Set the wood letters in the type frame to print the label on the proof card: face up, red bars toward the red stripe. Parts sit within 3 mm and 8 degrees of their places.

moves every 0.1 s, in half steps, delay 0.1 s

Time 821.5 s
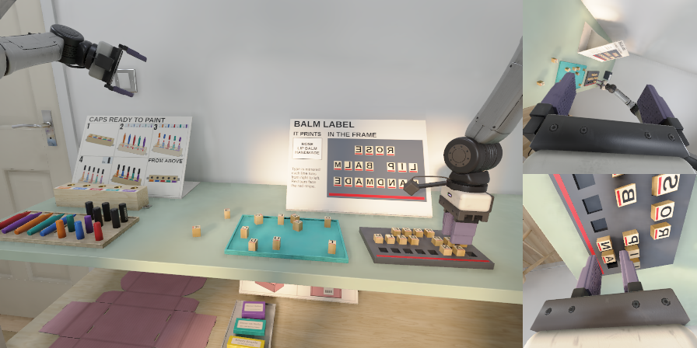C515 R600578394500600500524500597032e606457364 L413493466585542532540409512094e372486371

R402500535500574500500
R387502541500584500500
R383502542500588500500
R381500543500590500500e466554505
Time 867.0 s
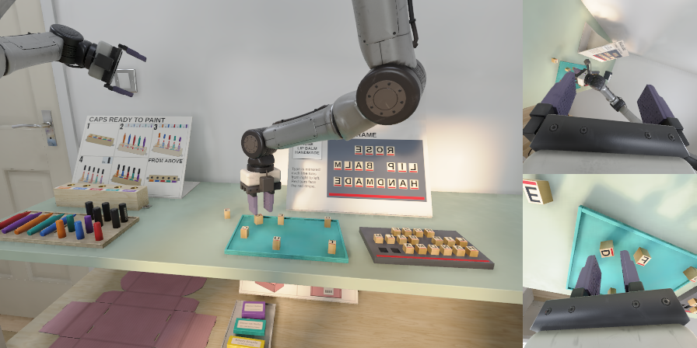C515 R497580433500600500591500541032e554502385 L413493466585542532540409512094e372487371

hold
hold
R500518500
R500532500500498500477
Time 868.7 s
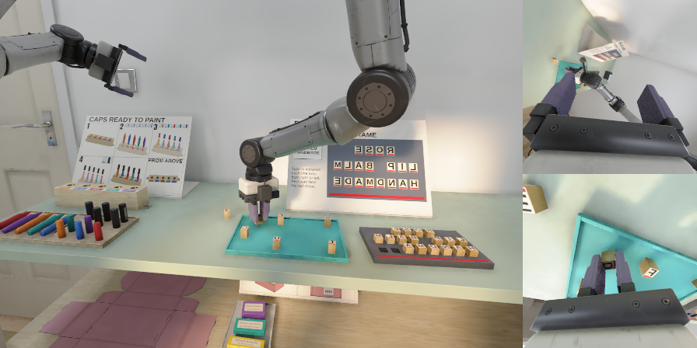C515 R497585433500600500591500541019e552503385 L413493466585542532540409512094e372487371

R504454499500502500500
R515450494500510500500
R527462485500522500500
R553478472500542500500
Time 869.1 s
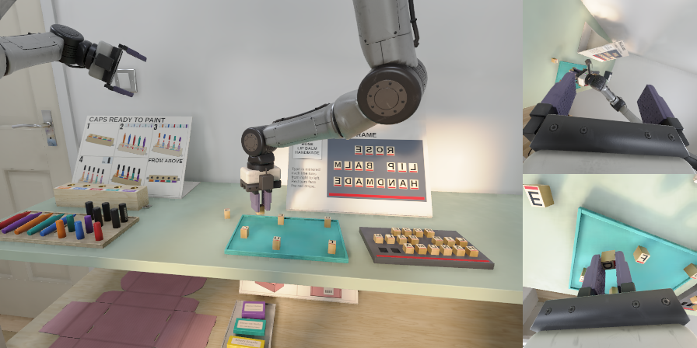C515 R499576432500600500594500534019e557501382 L413493466585542532540409512094e372487371

R579492461500562500500
R602500447498580500500
R613502440500592500500e553474402
R620502438500596500500
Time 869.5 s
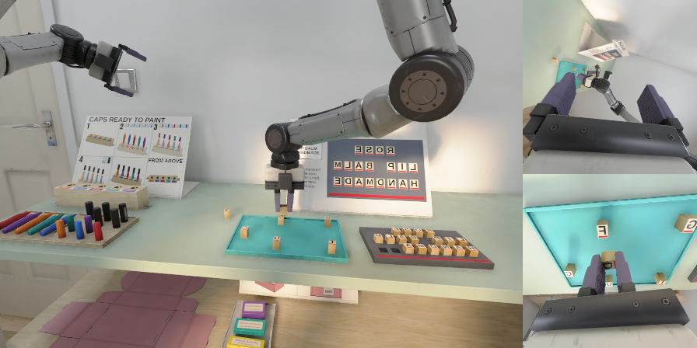C515 R519575422500600500598500481019e567497364 L413493466585542531540409512094e372487371

R621500440500596500500
R621500440500596500500
R619502439500594498500
R620504438500596498500e529454427
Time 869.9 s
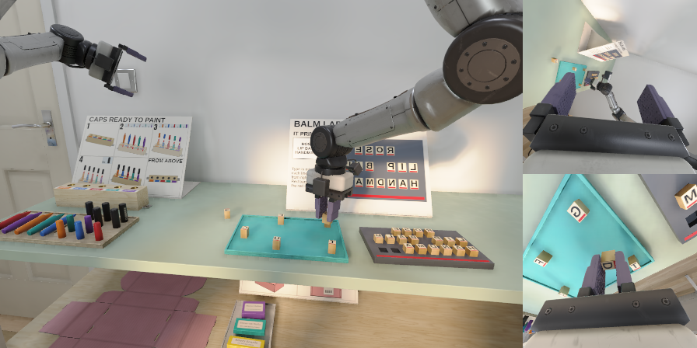C515 R544575409500600500563500423019e575489345 L413493466585542531540409512094e372487371

R617506441500594500500
R608512448500586500500
R591518454500574500500
R566518467500554498500
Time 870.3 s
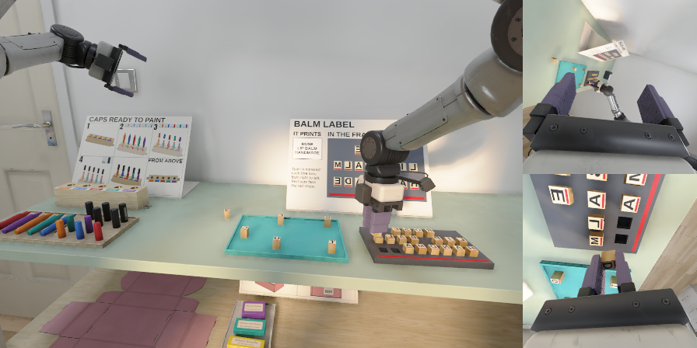C515 R566578398499600500506500400019e578482334 L413493466585542531540409512094e372486371

R540512479500532498500
R516508492502514500500
hold
R500500498500500500500
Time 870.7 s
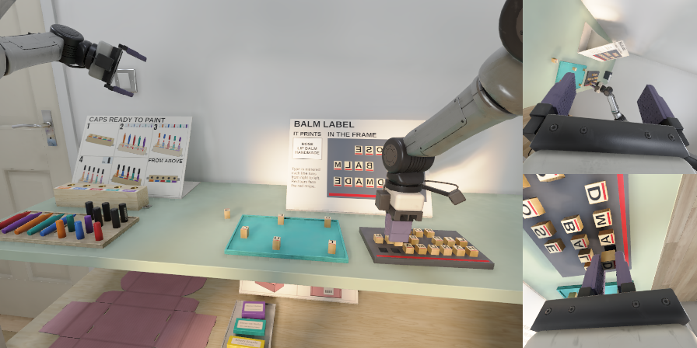C515 R572580395500600501491501400019e578481332 L413493466585542532540409512094e372486371

hold
R498502500
R498510500
R496518501
R498522500
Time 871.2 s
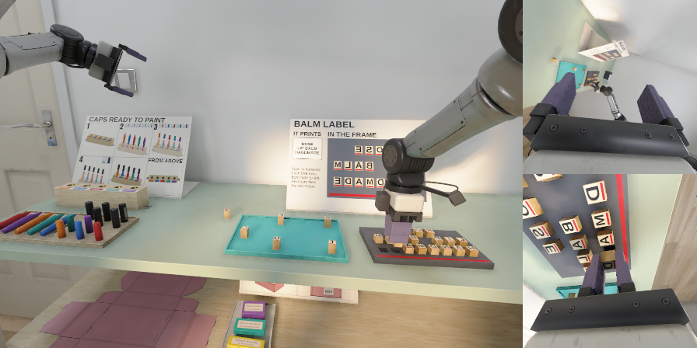C515 R571581395500600500491500400019e577482333 L413493466585542532540409512094e372486371

R500522500
R500518500
R498516500
R500510500
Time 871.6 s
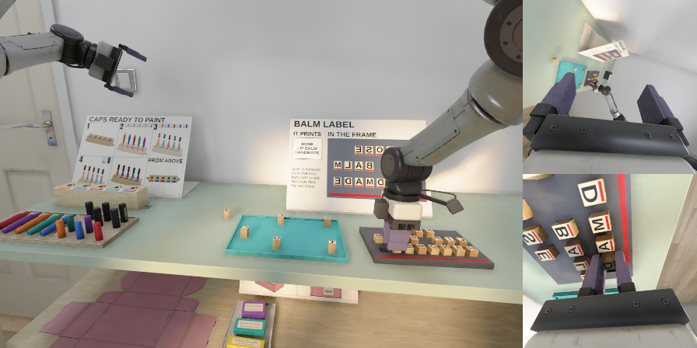C515 R571585395500600500491500400019e575485334 L413493466585542532540409512094e372486371

hold
R500500500500502500500
hold
hold
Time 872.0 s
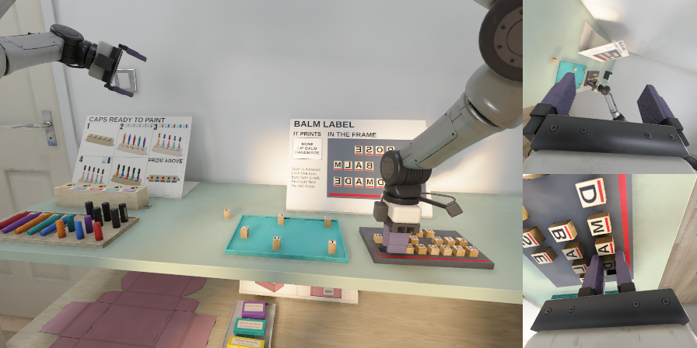C515 R571586395500600500490500400019e575485334 L413493466585542532540409512094e372486371

R500500500500500500510
hold
hold
hold
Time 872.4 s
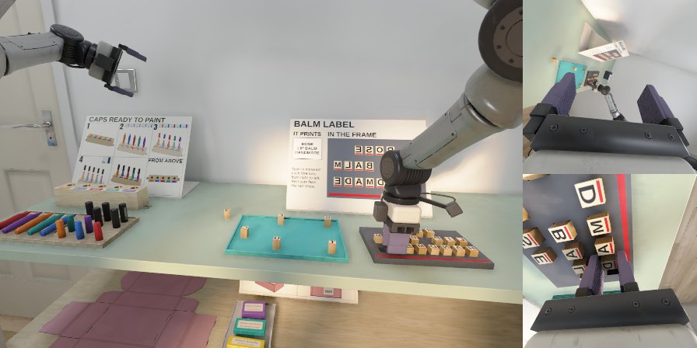C515 R571586395500600500490500400029e575485334 L413493466585542532540409512094e372486371

hold
hold
R500478500
R496456501500498500503e524476488
R489460505
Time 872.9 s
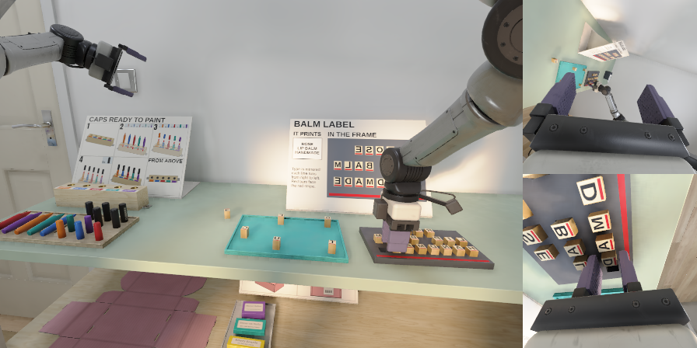C515 R571581395500600500491500400029e577483333 L413493466585542532540409512094e372487371

R475478515
R445494528500498500500
R422498543500494500500
R402500554500492500500
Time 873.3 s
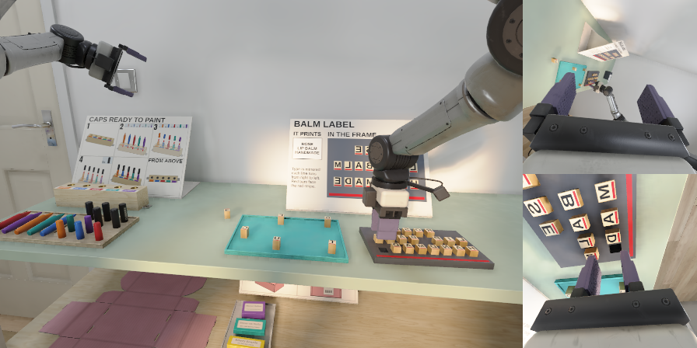C515 R561579400500600500493500400032e573486334 L413493466585542532540409512094e372487371

R390500561500492500500
R383500561500492500500e440554546
R382500563500492500500e439550553
R386500562500492500500e434548556
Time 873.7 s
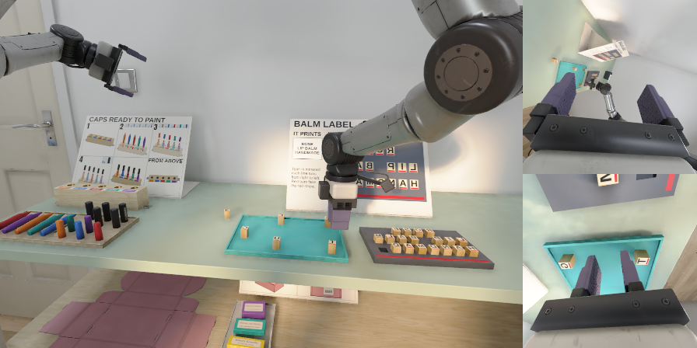C515 R538579413500600500499500400032e561497344 L413493466585542532540409512094e372487371

R384500563500494500500e426544558
R384500563500492500500e423538561
R384500563500492500500e422534565
R384500563500492500500e420528568
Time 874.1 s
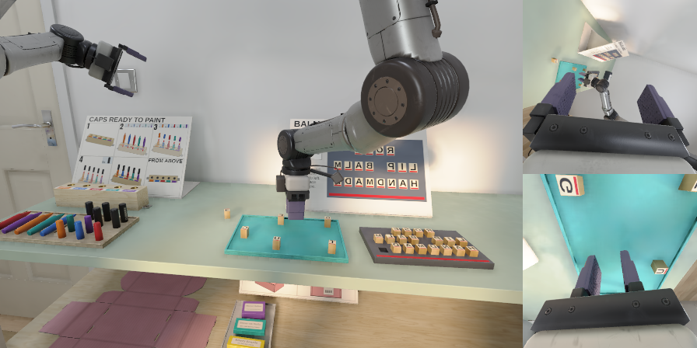C515 R514579427500600500504500400032e545505356 L413493466585542532540409512094e372487371

R383500561500492502500e421522570
R384498563500492502500e417514573
R386500562500492500500e416508575
R396504555500494500500e421502572
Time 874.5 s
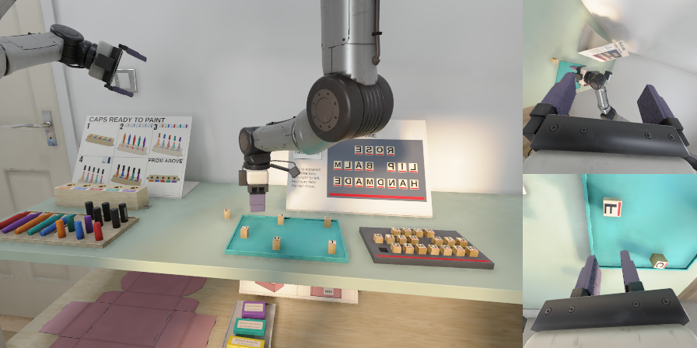C515 R489579440500600500510500401032e528509372 L413493466585542532540409512094e372487371

R411510547500494500500e431496563
R436512533e448494548
R460510521
R484506508500498500500
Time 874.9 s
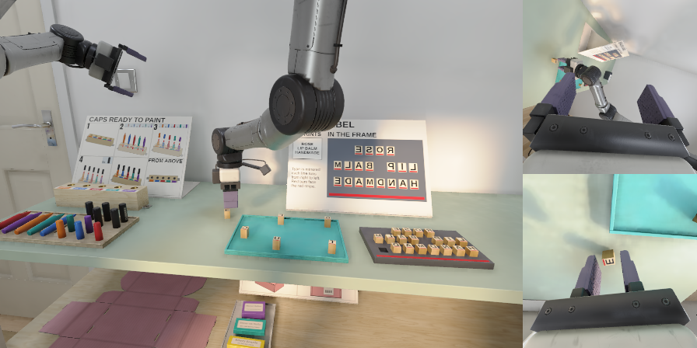C515 R475581447500600500513500401032e517508382 L413493466585542532540409512094e372487371

hold
hold
hold
R500518498
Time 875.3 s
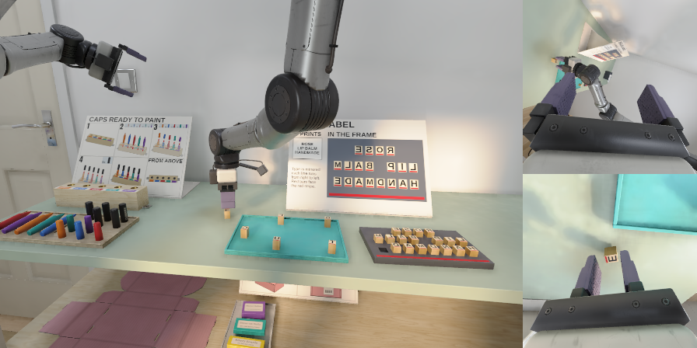C515 R474581448500600500514500401032e516507383 L413493466585542532540409512094e372487371

R500534498500500500477
R500530500
R500516502
hold
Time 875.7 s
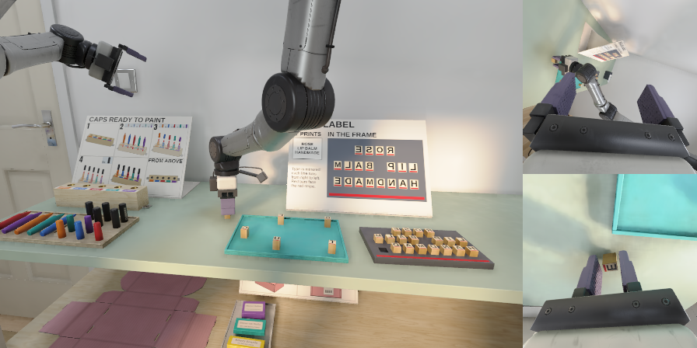C515 R474587448500600500514500401020e514507385 L413493466585542532540409512094e372487371

R500502500
R500502500500500500490
R500502500500500500491
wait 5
R502478500
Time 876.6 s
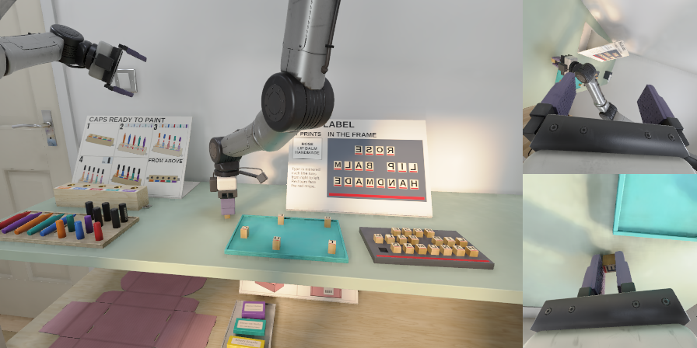C515 R474587448500600500514500401019e514507385 L413493466585542532540409512094e372487371

R503456497500498500500
R511450493500490500500
R523456486500478500500
R549470473500456500500e575504477
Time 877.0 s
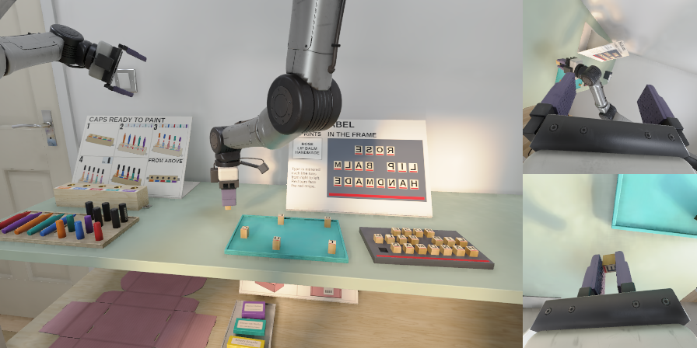C515 R477577446500600500521500402019e519508380 L413493466585542532540409512094e372487371

R572482459500434500500e605500475
R596494447500416500500e627490474
R606498440498404500500e636478474
R610502439498400500500e637466479
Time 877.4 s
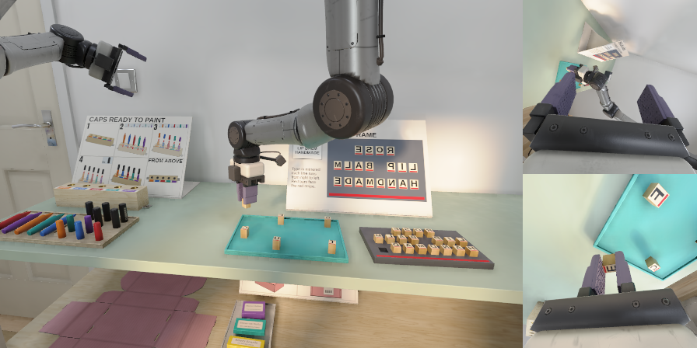C515 R494575436500600500570500429019e544506375 L413493466585542531540409512094e372487371

R610502439500400500500e636456482
R610502437500400500500
R608500439500400500500
R608500439498400500500
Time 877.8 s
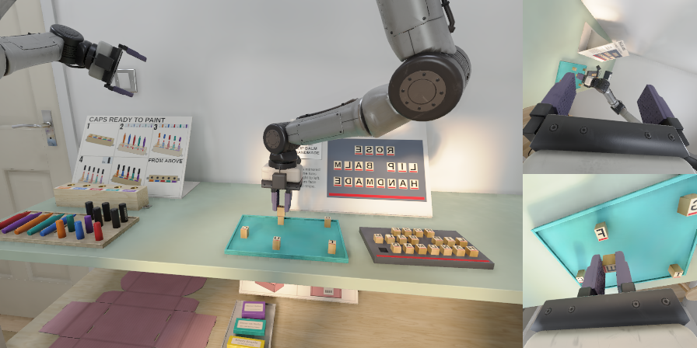C515 R517575423500600501600500493019e570496371 L413493466585542531540409512094e372487371

R610500439500398498500
R608500439500398500500
R608500439500400500500e584422491
R610502439500400500500
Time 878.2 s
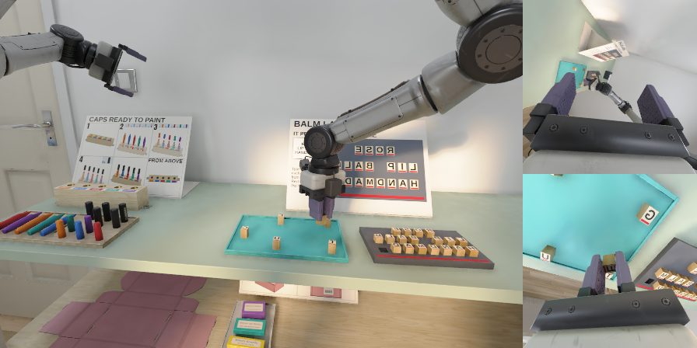C515 R540575410500600500579500561019e590480367 L413493466585542531540409512094e372487371

R608506439500400500500
R597514444498408500500
R583518454500422498500
R560516466500444498500
